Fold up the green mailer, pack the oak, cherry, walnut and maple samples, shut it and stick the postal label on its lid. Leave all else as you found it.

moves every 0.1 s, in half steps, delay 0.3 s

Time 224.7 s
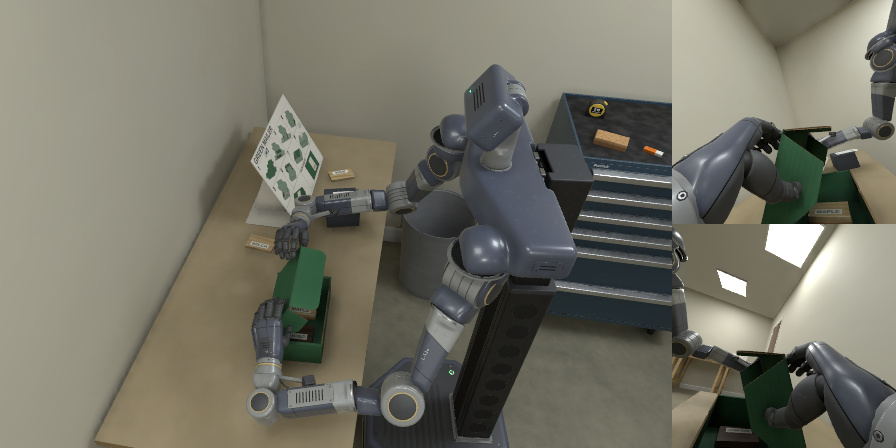C543 R481772508502541409471413461064t515507624i521587626m504587625r488587622l473589609e559771575 L476772459520541589521587455060t515490625i521415625m504416625r487415621l472413609e542763400

R529512516538500535500 L524518482470500541500t500501499
R520472527527500520500 L514508486476500526500i500501500r500502500l500502500
R511436533513500506500t500499500 L507502493t500495500i500504500m500502500r500505500l500504500
R507438517515508492500 Lt500489500i500507500m500503500l500504500
R508458497524520482500e520488525 Lt500501500i500504500m500499500r500498500l500498500
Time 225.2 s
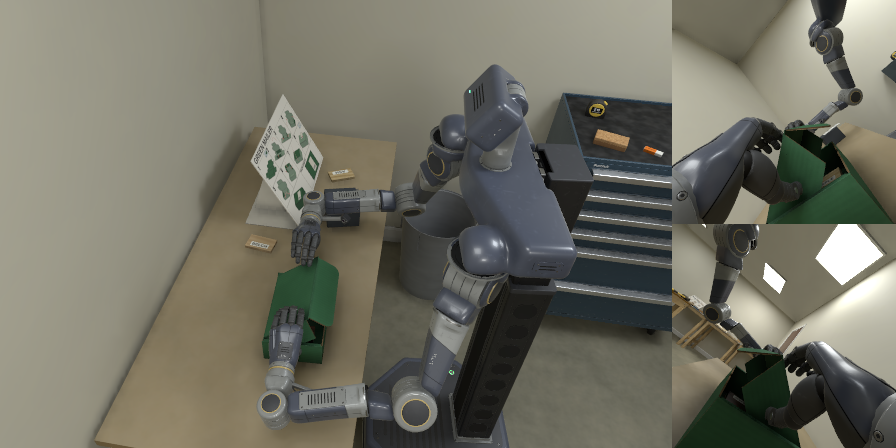C543 R488777511486556418502418443064t515508624i521587626m504587625r488587622l473589609e565773576 L482779456503556583487582445062t515491624i521413626m504416625r487415621l472413609e548766398

R510472484531526479500 Li500505500m500498500l500496500
R509476482533528479500 Li500505499
R507478479533528477500
R507480477535528476500 Li501505499
R506482475535528476500 Li501505500
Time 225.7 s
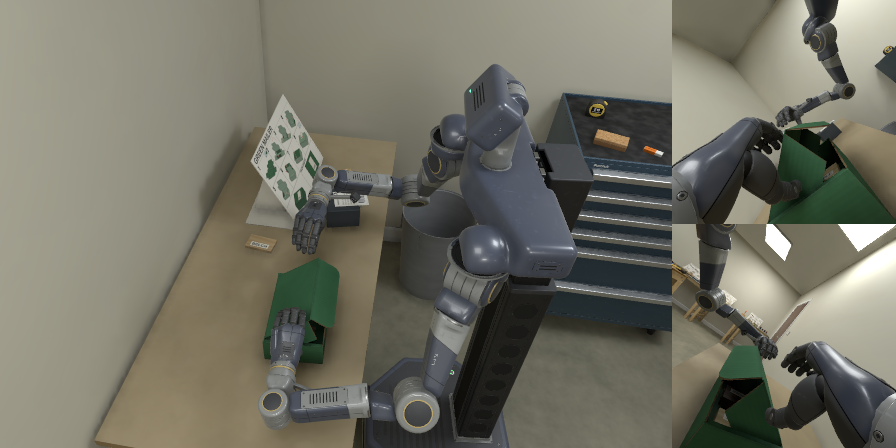C543 R489765513483574435483433428065t515507624i521587626m504587625r488587622l473589609e570769583 L482779456502557582486582444060t515489624i521413626m504416625r487416621l472413609e549766398

R508482472533528477500
R508482470533528477500
R506482471535530476500 Li500505500
R504484473535530478500e392416498 Li500506500
R502486471535530478500 Li500506501e495494495
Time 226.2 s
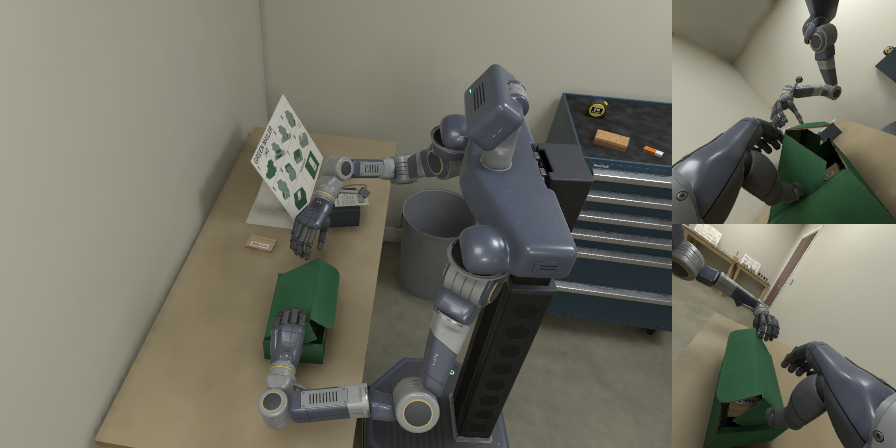C543 R491761508489594467452465420065t515507624i521587626m504587625r488587622l473589609e560757594 L482779456502557582486582444062t515491624i521414625m504415625r487415621l472413609e549766398

R502488471535530476500
R502490471533530479500
R503494469522536486500
R503496467511542494500
R503502467502546502500
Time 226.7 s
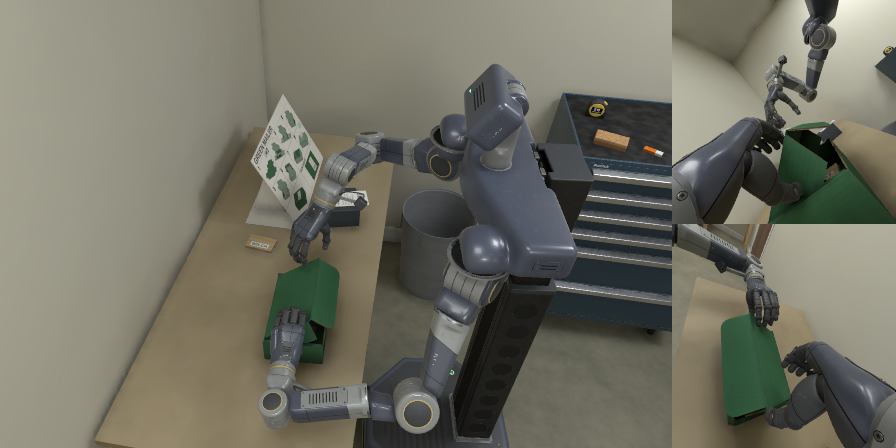C543 R492758501505600501427504432065t515507624i521587626m504587625r488587622l473589609e532735591 L482779456502557582486582444061t515491624i521415626m504415625r487415621l472413609e549765397

R501506467499548508500e468492452
R503510465498548510500e470494448 Li501505499
R501512465496550511500e471496442
R500514464496550511500e473504431
R501512465497546509500e477506431
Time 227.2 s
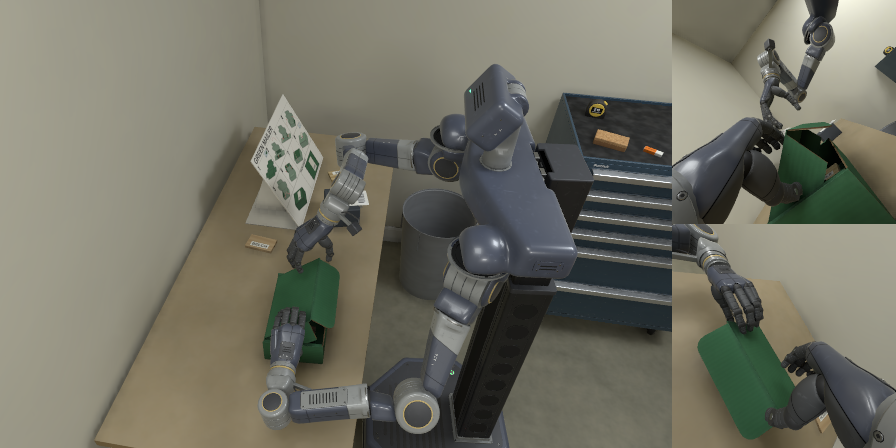C543 R492758493509599505408510463065t515507624i521587626m504587625r488587622l473589609e518727576 L482779456502557582486582444061t515491624i521416626m504415625r487415621l472413609e549765397

R501508480499528506500 Li500504500
R501502494498510502500 Li500503500
hold
R503498504500500500500
hold
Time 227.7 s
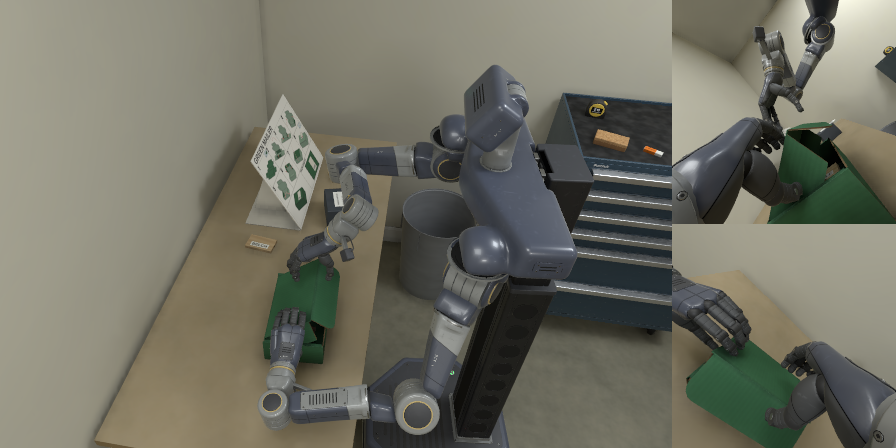C543 R491762484501600500400501503065t515507624i521587626m504587625r488587622l473589609e511727560 L482779455502557582486582444060t515491624i521417625m504415625r487415621l472413609e549765397

R504504499 Li500502500
R514530498501498504500 Li500502501
R524554496501498506500
R518552497
R506536499 Li500502500
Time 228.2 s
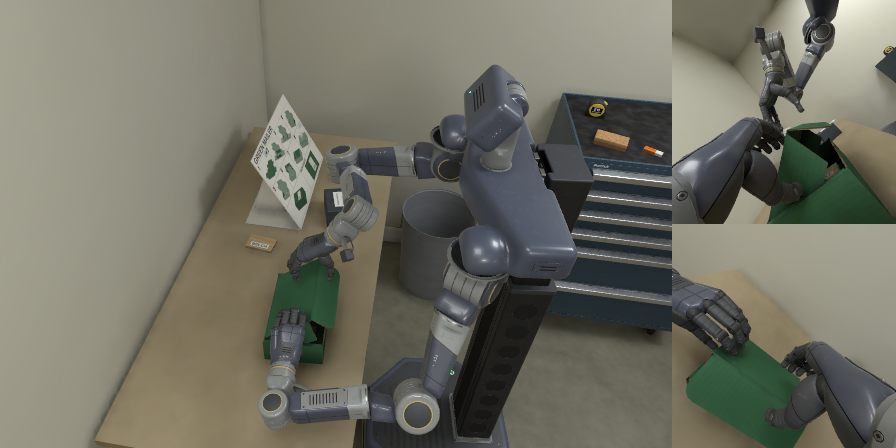C543 R491763484501600500400501503065t515507624i521587626m504587625r488587622l473589609e511727560 L482779455502557582486582444060t515491624i521417625m504415625r487415621l472413609e549765397

R500518502 Li500501500
hold
hold
hold
R502504502499500508500t500509500i500501500m500492500r500492500l500493500e498494500 Li500501499
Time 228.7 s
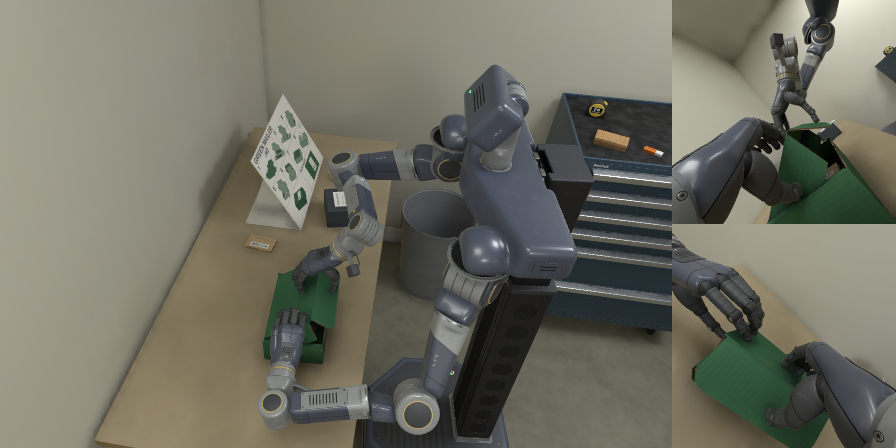C543 R494773484499600500400499502065t515507624i521587626m504587625r488587622l473589609e513733560 L482779455502557582486582444060t515491624i521417626m504415625r487415621l472413609e549765397

R502508502500500516500t500512500m500488500r500488500l500489500
R502508502503500518500t500501500m500499500r499492500l499493500 Li500500499
R504508501503500518500t500504500i500496500m500500499r500501500l499501500
R504508501501500518500 Li500499500
R502506502501500518500t500506500i500494500m500498500r500501500l500500499 Li500499501
R500504502501500518500t500506499m500497500r500498500l500497500
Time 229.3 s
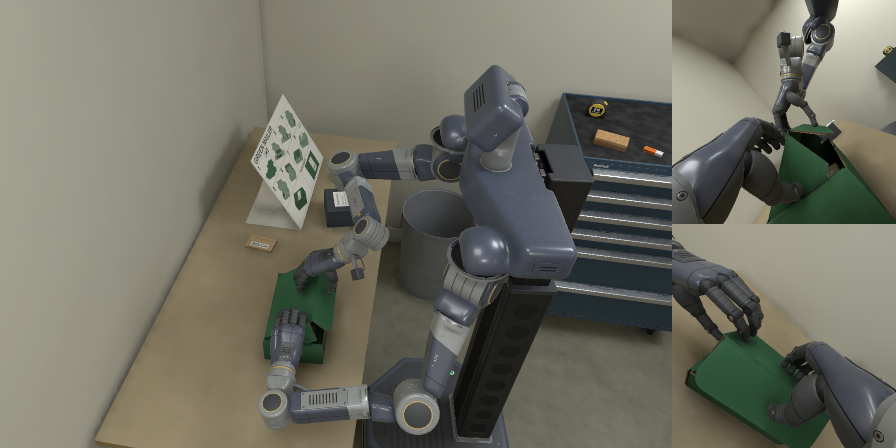C543 R493774484489599501401489502056t515513625i521587626m504582626r488577622l473580609e513733560 L482779455502557582486582444060t515491624i521417625m504415625r487415621l472413609e549765397

R500504502501500518500i500496499m500496500r500496500l500497500
R500504502503500518500t500505500i500496500m500496500r500496500l500497500
R498504502503500518500t500505500i500496500r500496500l500497500
R498504502501500518500t500505500i500496500m500497500l500497500e496492488
R500504502501500518500t500506500i500496500m500497500r500497500l500497500
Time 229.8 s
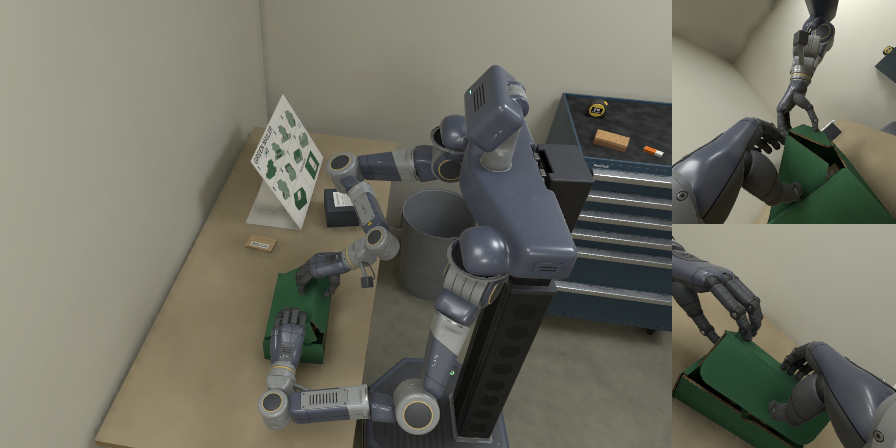C543 R493775484473596502404473502049t515517624i521581626m504581625r488579622l472580609e513734558 L482779455502557582486582444061t515491624i521416626m504415625r487415621l472413609e549765397

R502506502502500514500i500496500m500497500r500497500l500497500
R504510501502500510500t501505500i500496500m500497500r500497500l500497500 L501496496
R508512501500500510500t501505499i500495499m500496499r500497500l500497500 L502476463
R508514501500500512500t501505499i500495499m500496500r500497500l500497500 L503460431498498500500
R510520500502500516500t500506499r500498499 L509464438488492498500
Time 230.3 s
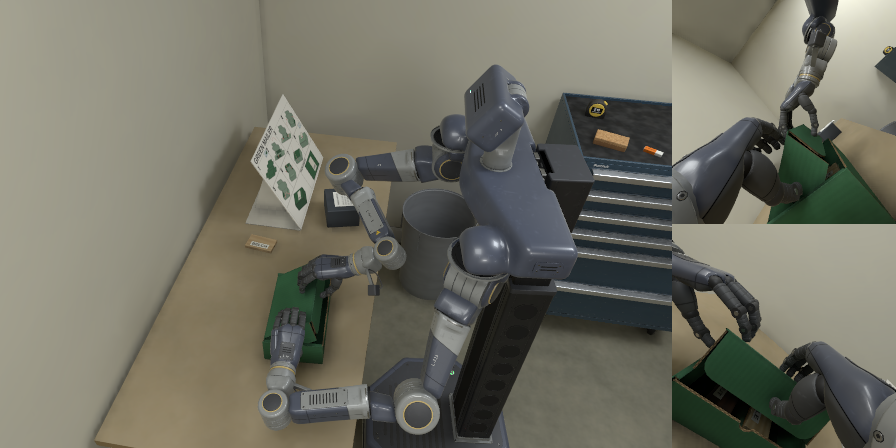C543 R492776484458591504409458501040t515522624i521577626m504576625r488574622l472575609e512733555 L482779455502557582486582444061t515491624i521416626m504415625r487415621l472413609e549765397

R514524500503500520500 L514478461477486493500e536490468
R514528500501500522500l500499500 L517486477470482492500
R514526500500500516500t501505499 L515488479470480492500
R509512503498500490500 L515488481470480490500
R503500506498500462500m500497499e501490534 L517488479470480490500
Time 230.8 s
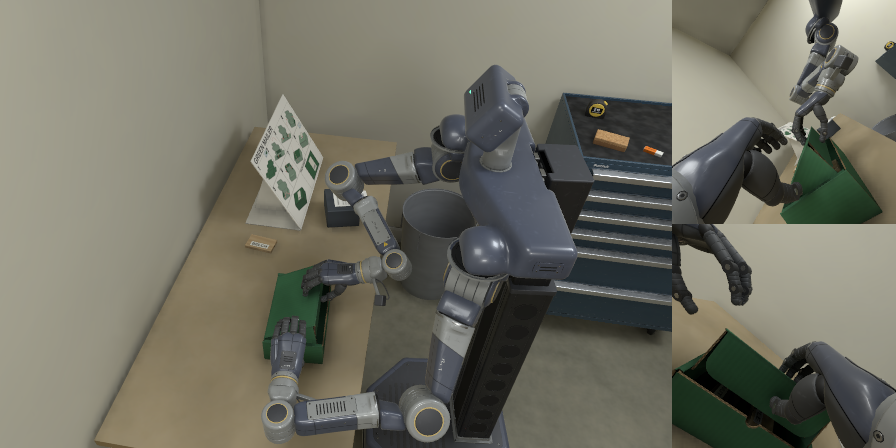C543 R493780484446584505416446501037t515523624i521575625m504574625r488571621l472572609e513736550 L483772443499564577491576436061t515491624i521416626m504415625r487415621l472413609e553763391

R501496506496500450500 L519490479470480492500
R503502504494500448500 L519490479470480492500
R505508503495500454500e507500533 L519490479469480493500e529480475
R505514503496500460500e506500523 L519490479469480493500e526476474
R500518502497500468500t500505499i500497500l500499500 L519490477470480492500e523476476
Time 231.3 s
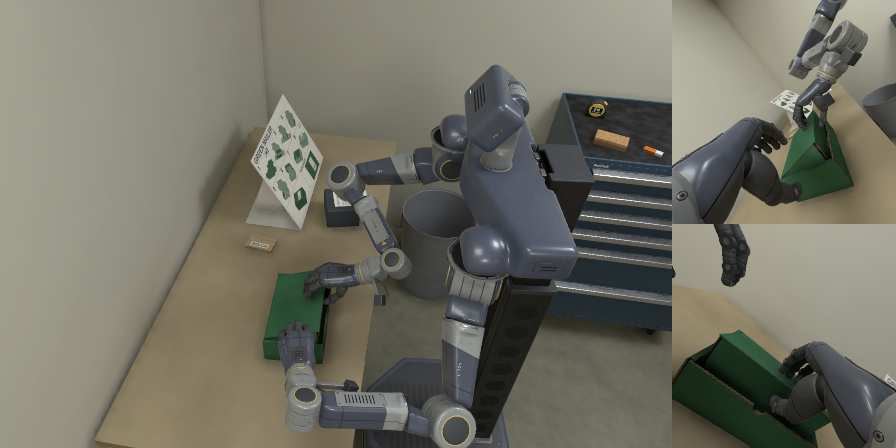C543 R495783484459591504409459501036t516524624i521574625m504575625r488571621l473571609e514737554 L487770435492583555511555417061t515491624i521416626m504415625r487415621l472413609e564761385

R496520501498500474500t500506499i500497500m500495500 L517492479472480492500
R498520502t500507499i500496500 L510494488483488495500
R500518502499500496500t500504500i500497500l500499500
R500514502t500503500i500497500m500498500l500503500
R502506502t500503500i500497500m500498500 L502500502
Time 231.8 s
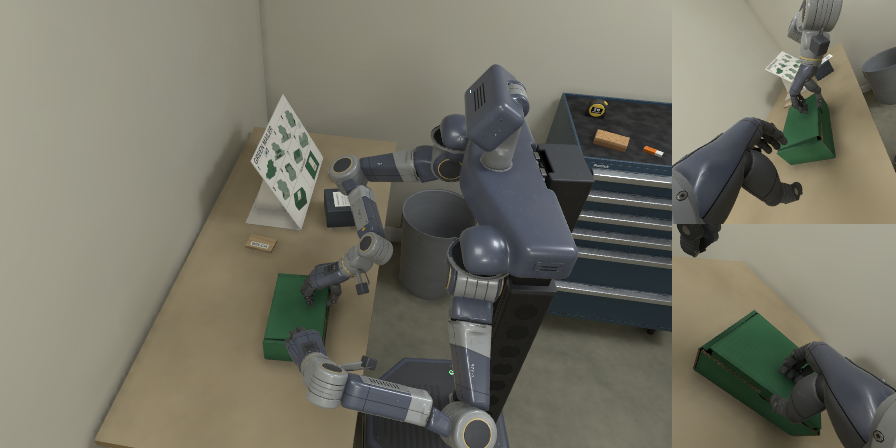C543 R496787484493600501400493502031t516526623i521572625m504572625r488571621l473571609e515738561 L492769428491596527531529409061t515491624i521416626m504415625r487415621l472413609e571755379

R502502502t500504499i500496499
R502496502t500503499
R502484502t500502500i500497500m500498500l500493500
R502470502t500499501i500500501
R502446502t499491502i500504501m500503500l500501500e488476500
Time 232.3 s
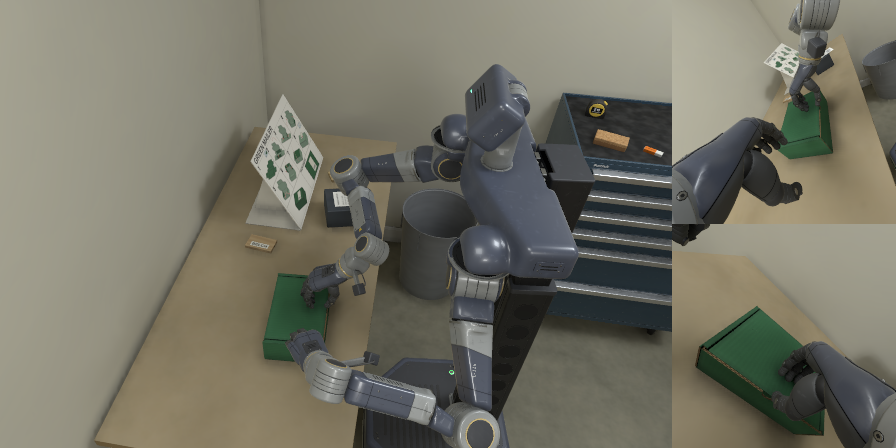C543 R496789484495600501400495502024t515531623i521570625m504568625r488571621l473573609e516739561 L492769427491597525533526409061t515491624i521416626m504415625r487415621l472413609e572755379

R502432502e485468496
R502452502
Rt500497500
hold
hold
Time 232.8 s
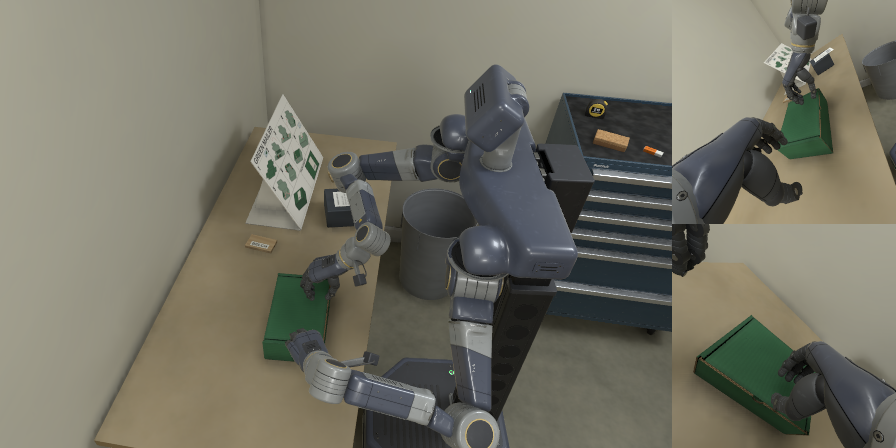C543 R496778484495600501400495502029t515526624i521570625m504570625r488571621l473571609e514734560 L492769427491596525533526409061t515491624i521416626m504415625r487415621l472413609e572755379

L503498504
R500498502
hold
hold
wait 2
R503500504
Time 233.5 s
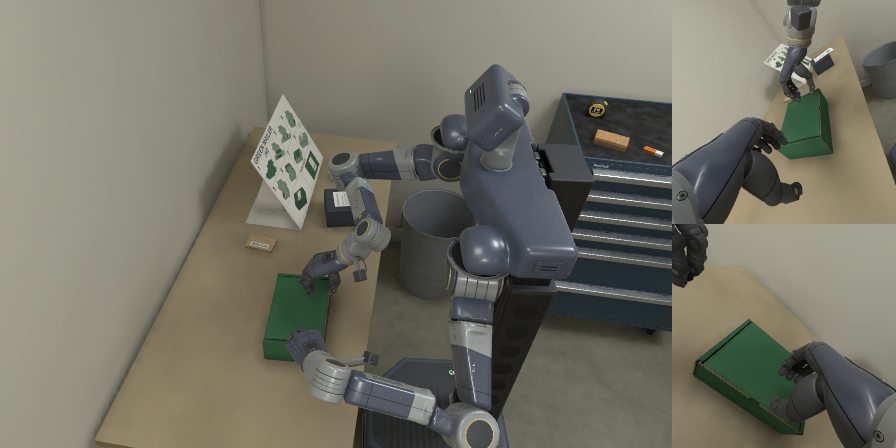C543 R496776484495600501400495502033t515523624i521571625m504571625r488571621l473573609e514733560 L492769427491596525533526409061t515491624i521416626m504415625r487415621l472413609e572755379

L503496504
hold
L503498504
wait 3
B496506498
B488517493
B480529488
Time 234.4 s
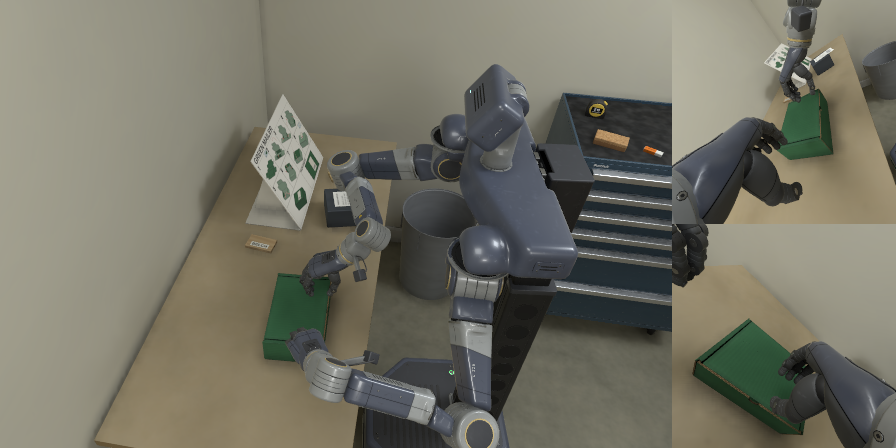C543 R496776484495600501400495502033t515523624i521571625m504571625r488571621l473573609e514734560 L492768428491596525533526409061t515491624i521416626m504415625r487415621l472413609e572755379

L509498490500500502500 B474538485
B469545483
R501498496500500500500 B467548481
R498500500 B467548480
B469546481
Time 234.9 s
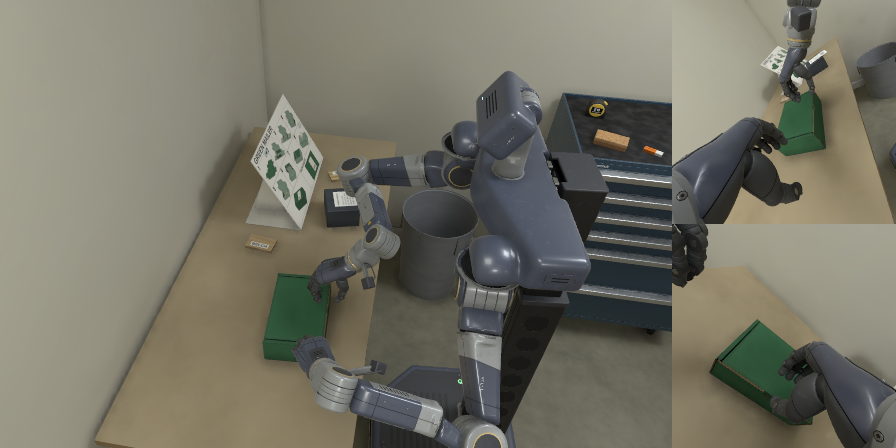C543 R501776479495600500400495505033t515523624i521571625m504571625r488571621l473573609e523734551 L496768423492597525530526408061t515491624i521416626m504415625r487415621l472413609e576755368

B472540484
B478531488
B486520492
B494509496
hold
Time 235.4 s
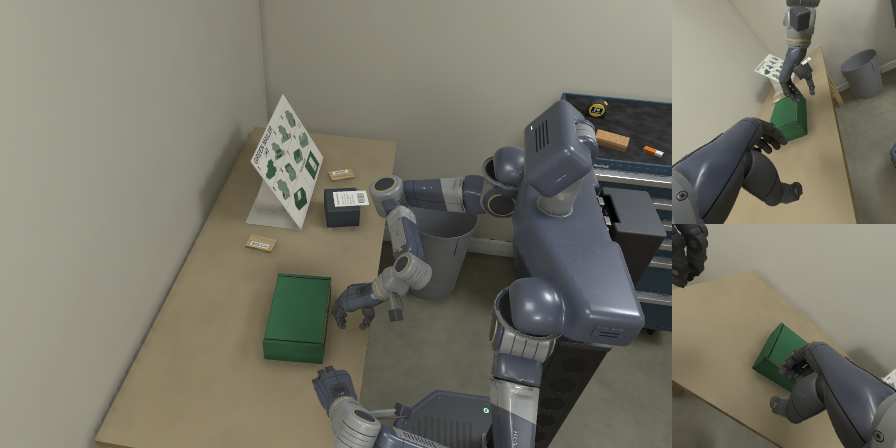C543 R517776457495600501401495512033t515523624i521571625m504571625r488571621l473573609e543734531 L507768402493596525524526406061t515491624i521416626m504415625r487415621l472413609e582755344

hold
hold
hold
hold
hold
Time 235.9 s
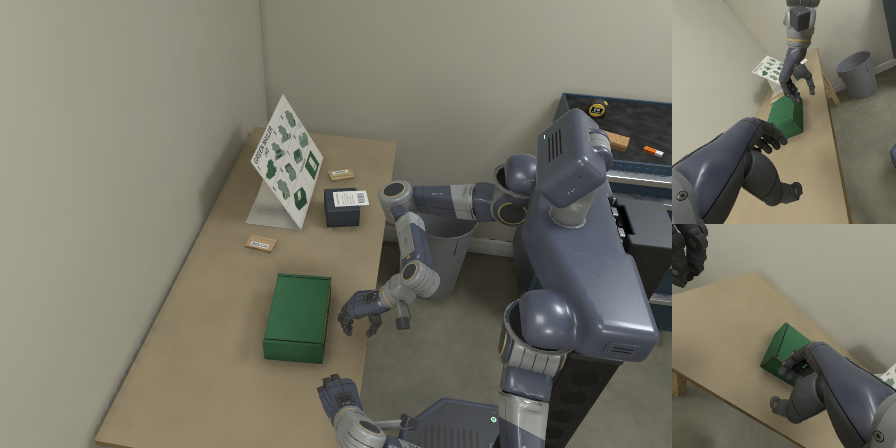C543 R521777453495600501401495514033t515523624i521571625m504571625r488571621l473573609e548734527 L510768397494597525522526406061t515491624i521416626m504415625r487415621l472413609e583755339

hold
hold
E493497
E471489
R504498499 E441478
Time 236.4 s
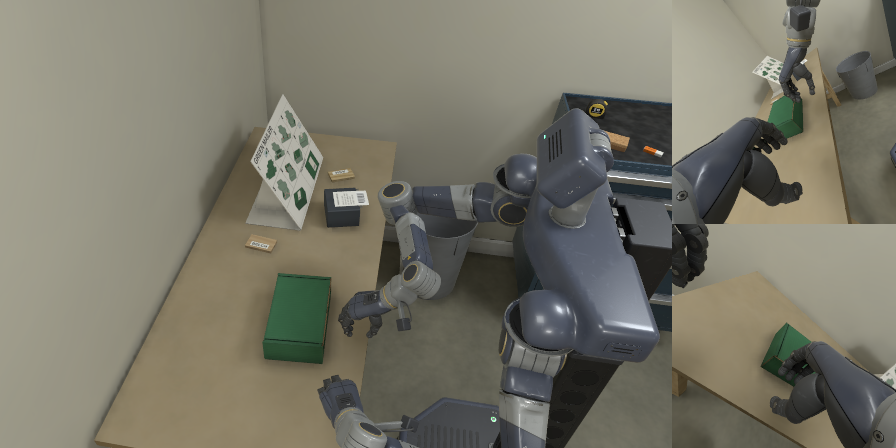C543 R521776452495600501401495514033t515523624i521571625m504571625r488571621l473573609e547734526 L510768396494597525522526406061t515491624i521416626m504415625r487415621l472413609e584755339

E417470
E412468
E430475
hold
hold
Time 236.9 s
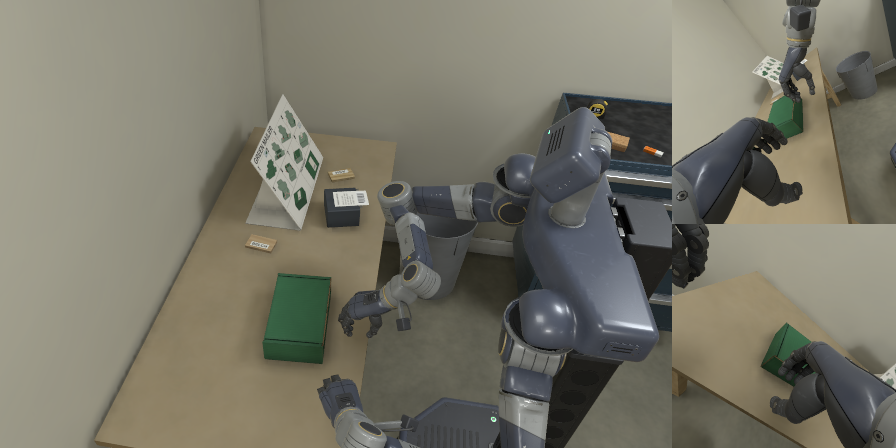C543 R521776452495600501401495514033t515523624i521571625m504571625r488571621l473573609e547734526 L510768396494597525522526406061t515491624i521416626m504415625r487415621l472413609e584755339

hold
hold
hold
hold
hold
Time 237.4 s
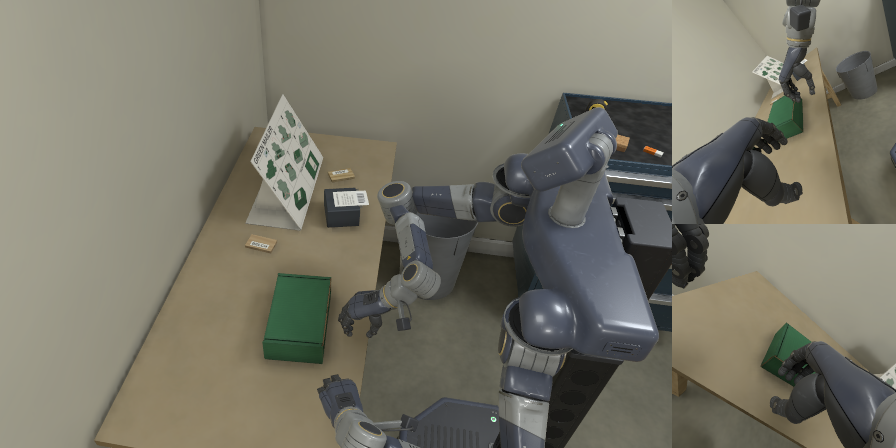C543 R521776452495600501401495514033t515523624i521571625m504571625r488571621l473573609e547734526 L510768397494597525522526406061t515491624i521416626m504415625r487415621l472413609e584755339

Ri501501500
Rt500493501i501509502m500504501r500496499l500499500
Rt500481502i502518502m500516502r501480487l502488496
Rt500471500i502529500m501527502r502472470l506472483
Rt501472497i502526497m502530499r502474456l506468464
Rm502521498r502488462l503478458
Rr501498476l501493470
Rr500503491l500500488
Rr500501495l501501495
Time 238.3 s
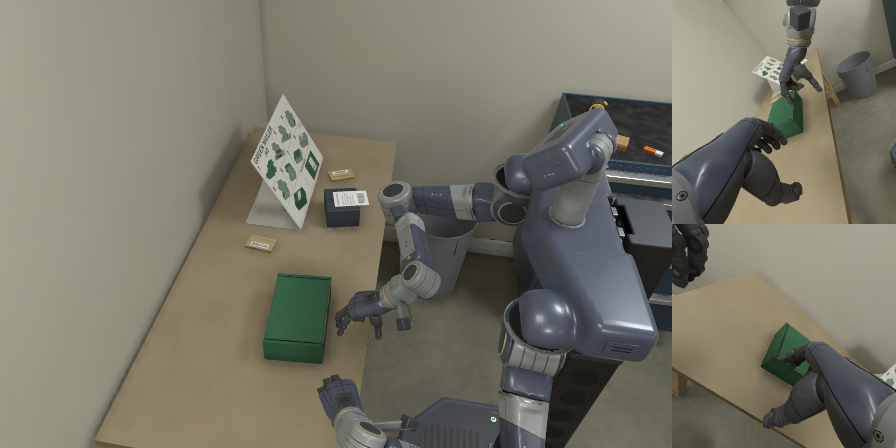C543 R521776452495600501401495514087t515496625i523600626m505596627r489542592l478545592e547734526 L510768397494597525522526406061t515491624i521416626m504415625r487415621l472413609e584755339

Rr500500498l501500498
hold
Rl500500499
hold
hold
Rl500501499
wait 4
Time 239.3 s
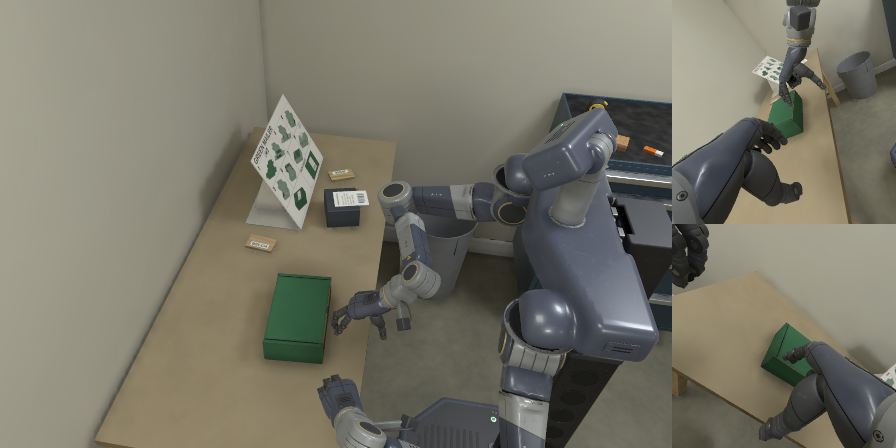C543 R521776452495600501401495514096t515488623i523603625m506606625r490540566l479539560e547734526 L510768397494597525522526406061t515491624i521416626m504415625r487415621l472413609e584755339

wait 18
Re504510499
Re517542496
Re531570489
Re537578484
Re540574479
Re543570476
R503500500e545564472
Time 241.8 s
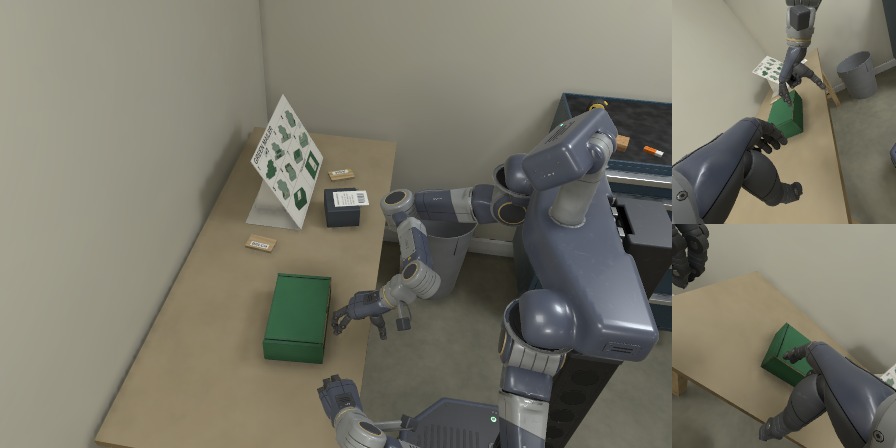C543 R521776452495600501401495514096t515488623i524604625m506606625r490540566l479539560e551742525 L510769397494597525522526406061t515491624i521416626m504415625r487415621l472413609e584755339

Re545560466
Re546556465
Re545550464
Re542542463
hold
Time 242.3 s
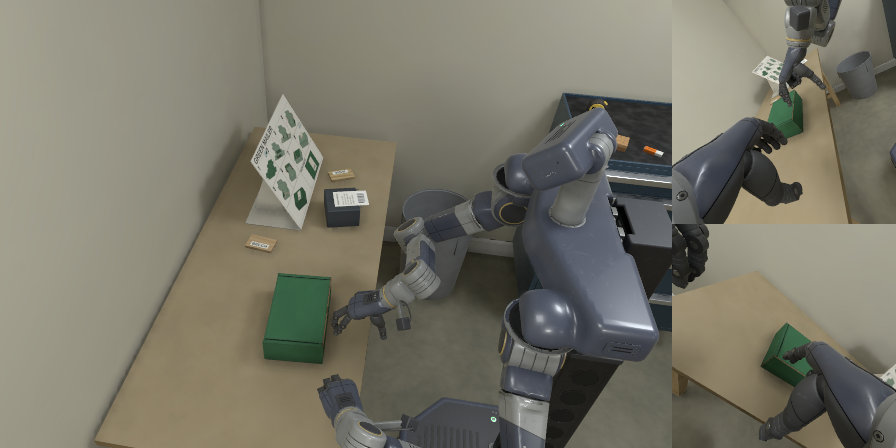C543 R521776452495600501401495514096t515488623i524604625m506606625r490540566l479539560e562760517 L510768397494597525522526406061t515491624i521416626m504415625r487415621l472413609e584755339

Re512508492
hold
hold
hold
hold
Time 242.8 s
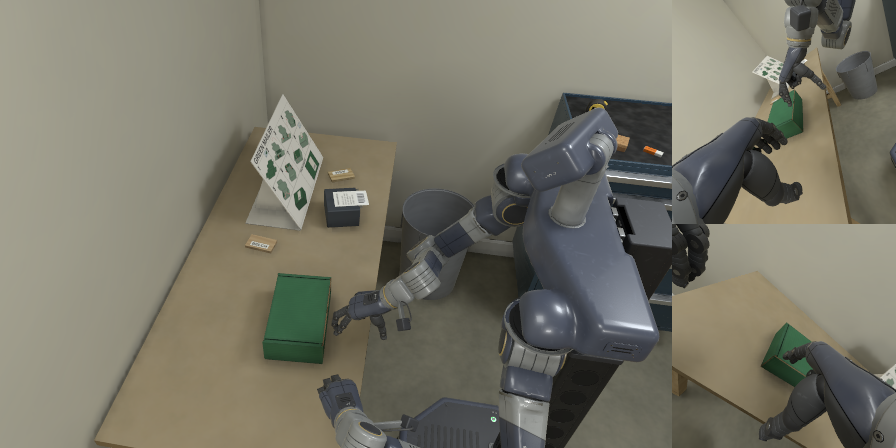C543 R521776452495600501401495514096t515488623i524604625m506606625r490540566l479539560e571769510 L510768396494597525522526406061t515491624i521416626m504415625r487415621l472413609e584755339

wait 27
R502506548500480500500t500513502i500494501m500493500 L488506545t500494500i500506500m500505500r500505500l500506500
R502512594499460498500t500518502i500488501m500488500e602544557 L475512588497498500500i500509500
R502512615499452498500i500490500m500488500e626548542 L470514608i500504500m500505500r500505500l500505500
R500512616500450500500t499512500m500488500 L468514610497498500500t500496500i500504500m500505500r500505500l500504500
R499510612501450502500t499512500i500494499m500488500 L468514607497498500500t500496500m500505500e427494529
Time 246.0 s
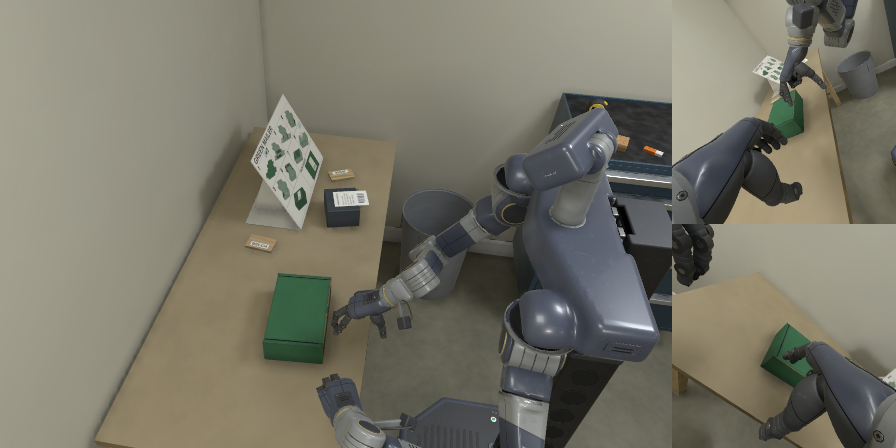C543 R521777455495600501400495508096t516490623i523602625m506605625r490540566l479539560e575771514 L509769399494596526522526406059t515490624i521417626m504416625r487416621l472414609e582755339

R498510610501450502500t500514500i500490500m500488500 L467516605497496500500t500498500m500501500r500503500e425490533
R499512612500450500500t500513500i500489500m500488500 L467516605t500487498i500508498m500503499e425490541
R499514615500450500500t500510500i500490500m500488500 L467516608498498501500t500499500i500502500m500501500e426488549
R502514615500448500500t500503500i500489500m500488500 L467514608497498503500i500499500
R503512614500448500500t500502500i500489500m500495500e495466573 L470514603497498500500
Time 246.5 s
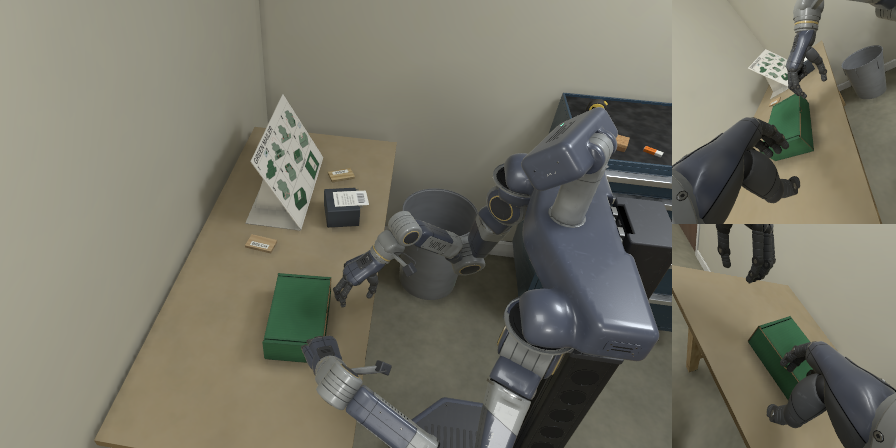C543 R520780486496600499407495462057t515514625i523587626m506585625r490540566l479539560e601778521 L500773429495597522524523406044t515483624i521424626m504424625r487423621l472422609e563754347

R503510611500450500500t500502500i500494500m500495500e489458579 L481508567498498501500
R508510610500452500500t500502499i500498499m500498499e487456570 L494502524
R514508604497464505500t501511497i500495498m500493498r500500498l500500498 L500498500501498502500
R518506601492480512500t500503499i500497499m500498499r500500499l500499500
R523508594487502522500t501508498i500494499m500497499r500500498l500500499
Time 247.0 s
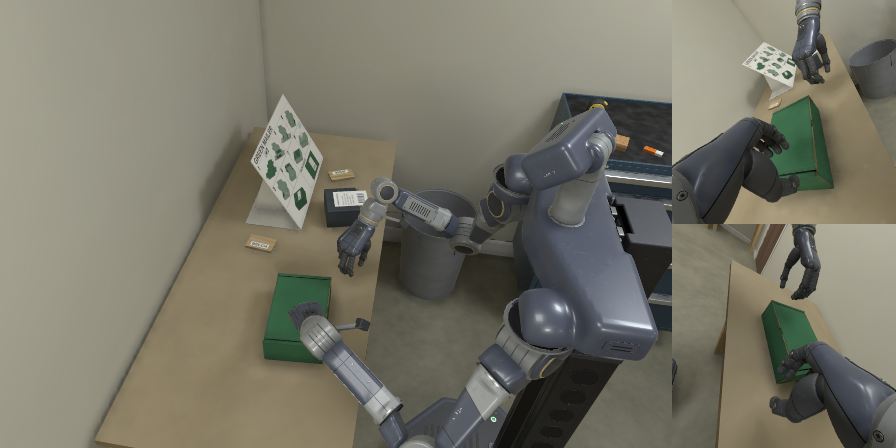C543 R520784517497600497435495424033t515523625i523571626m506571625r490540566l479539560e603772537 L492778455495598519525520405042t515481624i521425625m504425625r487424621l472422609e545751360

R528510590482522529500t501511497i499493499m500496499r500500497l501500497
R532510589481530530500t500495501i500502501m500502501r500500501l500500501
R535508589479532531500
R536508588479532531500l500500502e533514477
R537510585479532531500e527510482
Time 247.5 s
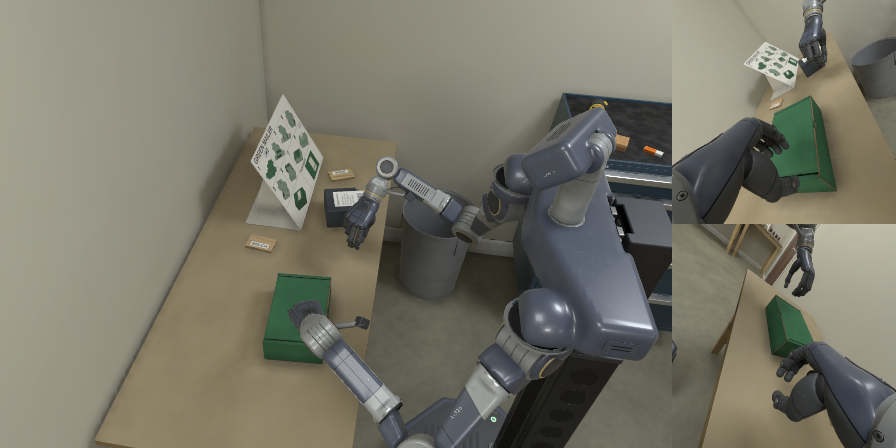C543 R525787544482597487445479420017t516533622i523564624m506566624r490540564l479539558e608770541 L491777455495598520526521406042t515482624i521425625m504425625r487424621l472422609e545751360

R538508586478534530500e518506487
R538508584478532530500e506506489
R538510584481532530500
R538510584479532531500
R536510585479532531500
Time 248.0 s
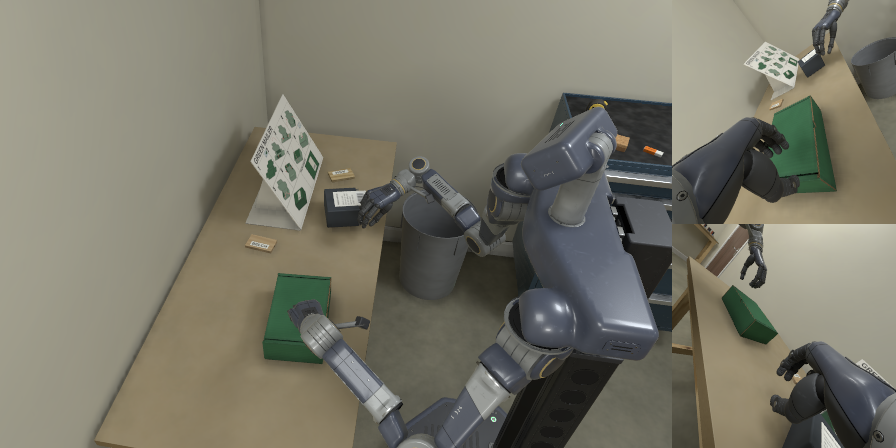C543 R532789566452585479435449443029t515525624i523569625m506569625r490540566l479539559e616773535 L491777455495598520526521406042t515482624i521425625m504425625r487424621l472422609e545751360

R535510583479532531500
R537510582481532530500
R534510579480532528500
R522506550487522519500
hold
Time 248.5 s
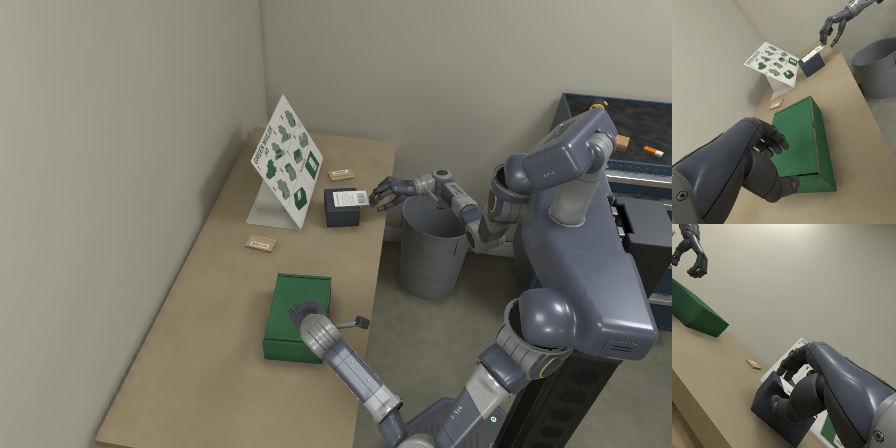C543 R542791592421560483444420479029t515524624i523569625m506569625r490540566l479539559e616772538 L491777455495598520526521406042t515482624i521425625m504425625r487424621l472422609e545751360

hold
hold
hold
R502498499
L502500496
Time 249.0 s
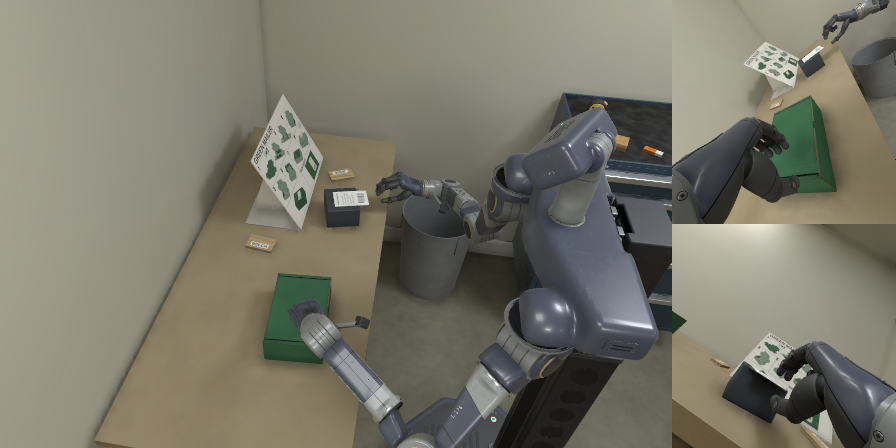C543 R546792604412546491454411496029t515524624i523569625m506569625r490540566l479539559e614769542 L491777455495598520526521406042t515482624i521425625m504425625r487424621l472422609e545751360

R500498497
hold
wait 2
R474498491
R446498486
R443500489
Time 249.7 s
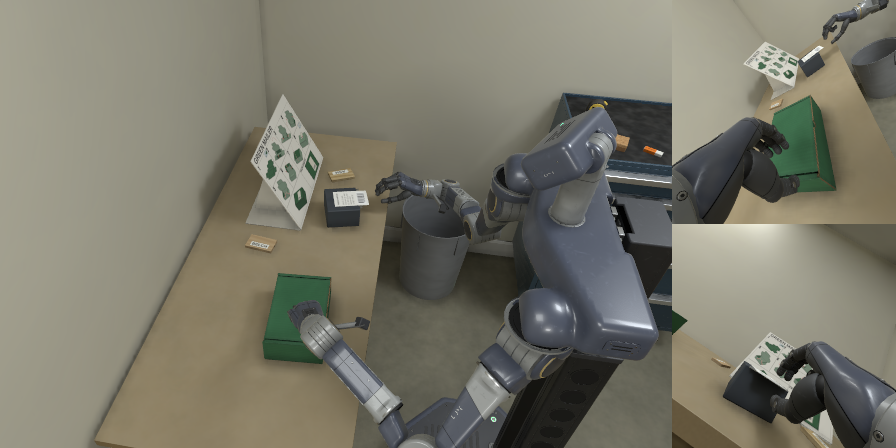C543 R546792603412547491453412495029t515524624i523569625m506569625r490540566l479539559e614769542 L491778455495598520526521406042t515482624i521425625m504425625r487424621l472422609e545751360

R457500493500500500500
R472498495
R483498496 L503498497
hold
hold
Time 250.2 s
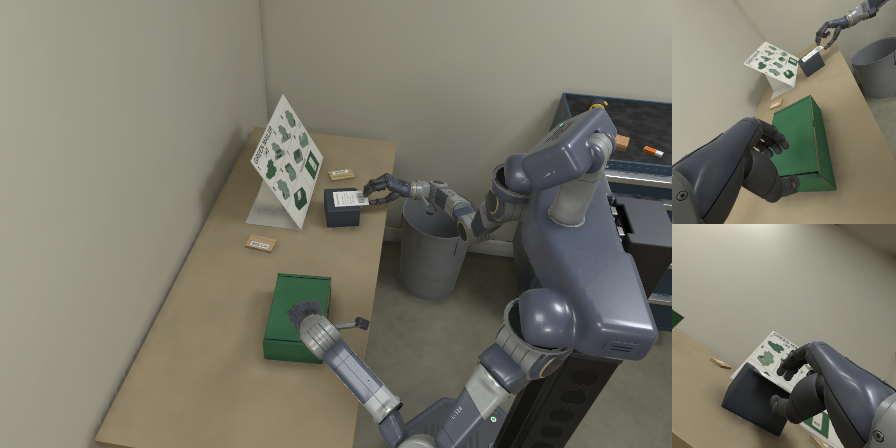C543 R535792601412547491453412495029t515524624i523569625m506569625r490540566l479539559e610770541 L491778455495598520526521406042t515482624i521425625m504425625r487424621l472422609e545751360

hold
Rt500504500i500495500m500496500
hold
Ri500495500m500496500
Rt500503500i500495500m500496500
Rt500503500i500495500m500496500
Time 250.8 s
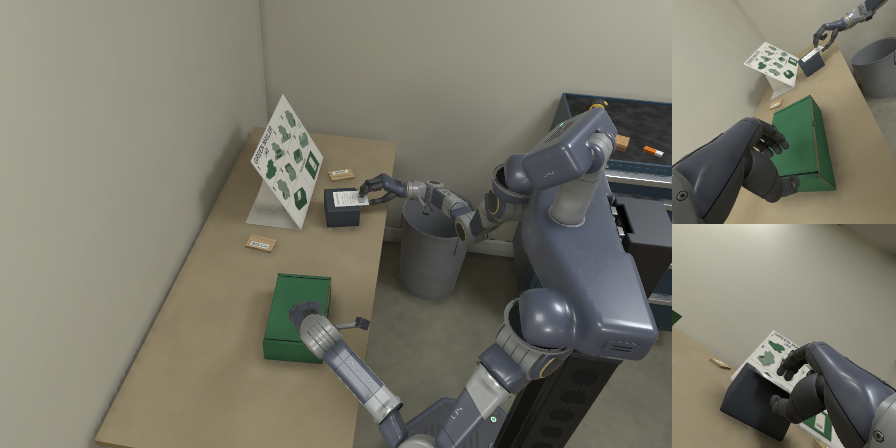C543 R532792601412547491453412495028t515525624i523568625m506568625r490540566l479539559e609770541 L491778454495598520526521406042t515482624i521425625m504425625r487424621l472422609e545751360

Ri500495500m500496500
Rt500503500i500495500m500496500
Rt500503500i500495500m500496500
Rt500503500i500495500m500496500
Rt500504500i500494500m500495500
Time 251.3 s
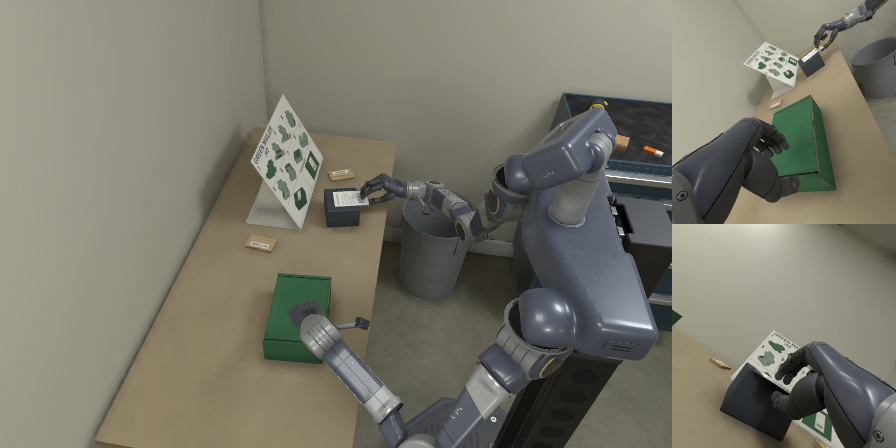C543 R532792601412547491453412495016t515530624i523560625m506562625r490540566l479539559e609770541 L491778454495598520526521406042t515482624i521425625m504425625r487424621l472422609e545751360

Rm500495500
Rt499504500i500499499m500495500
Rt499504500m500496500
Rt500504500m500499500
Rt500505500
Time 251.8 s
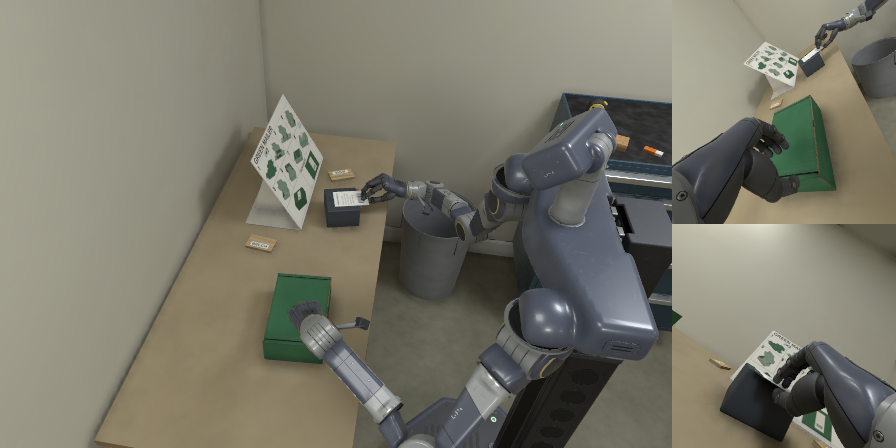C543 R532792601412547491453412495004t516535624i524553626m506555625r490540566l479539559e609770541 L491778454495598520526521406042t515482624i521425625m504425625r487424621l472422609e545751360

Rt500501500m500498499
Rt500507498i499497499m500494498r500500499
Rt501513495i498493498m499491496r500500497l500500498
Rt502518493i498492497m499490495l501500497
Rm499489494r500500497
Rt502514495r500500497l501501497
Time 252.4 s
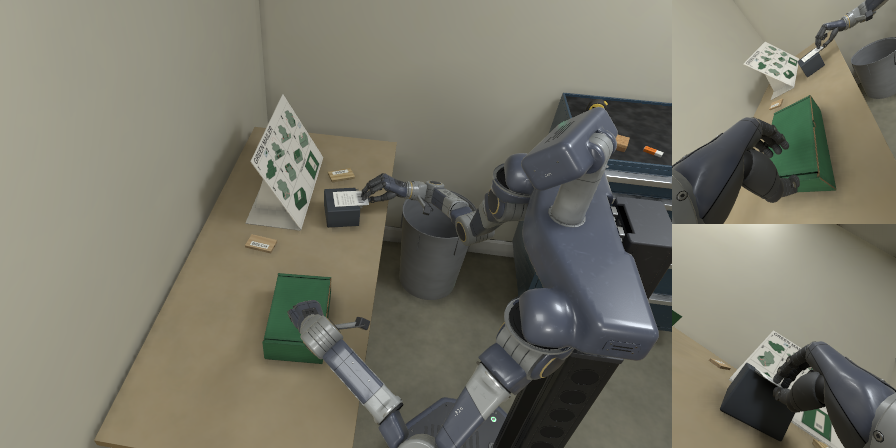C543 R533792601412547491453412495002t515537625i524554625m507554626r490540566l479539559e609770541 L491778455495598520526521406042t515482624i521425625m504425625r487424621l472422609e545751360

hold
Rr500500497l500500498
Rr500500497l500500498
Rl500500498
hold
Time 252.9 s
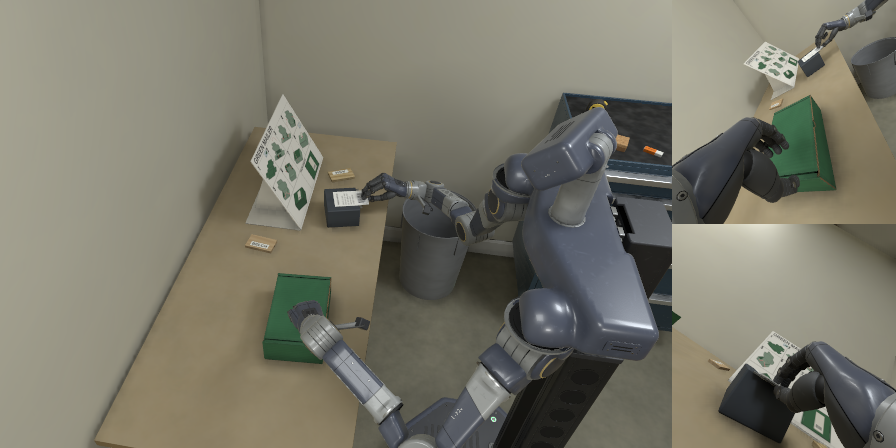C543 R533792601412546491454411495000t516540624i523552625m507553626r491540561l479540555e609770541 L491778454495598520526521406042t515482624i521425625m504425625r487424621l472422609e545751360

Rr499501498l500501498
hold
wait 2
R503498497r500502499l500501499
R506492498
R511480498e515504495
